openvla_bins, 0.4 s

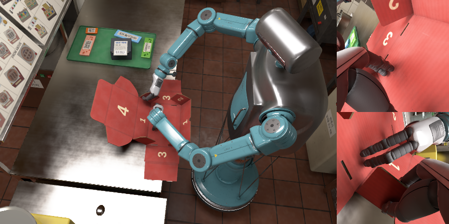R -117 -79 1482, -63 43 65, -5 81 -58, 0, tips 15 41 124, 20 53 125, 4 53 124. L -67 37 1461, -25 49 84, -15 83 -53, 96, tips 17 10 122, 23 -103 125, 4 -106 125. Base. Camera 2115, 4 -54 -84

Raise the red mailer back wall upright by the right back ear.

128 127 127 127 136 121 0 125 103 140 128 145 136 127 136 132 128 128 128 128 128 128 224 128 128 128 127 128 128 128 128 128 128 128 128
